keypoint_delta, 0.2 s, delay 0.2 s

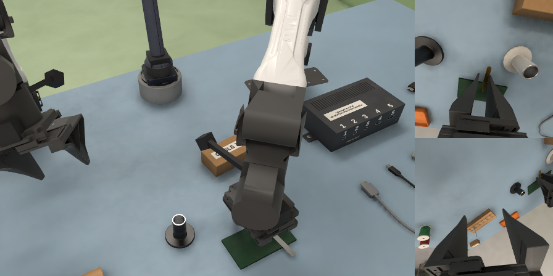R -222 473 439, 32 90 -29, 95 -30 14, 75. L 61 579 422, 1 100 -1, 85 0 52, 20. Camera 594, 0 69 73, 100 -1 0

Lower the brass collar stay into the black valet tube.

L502504509508499496500499493
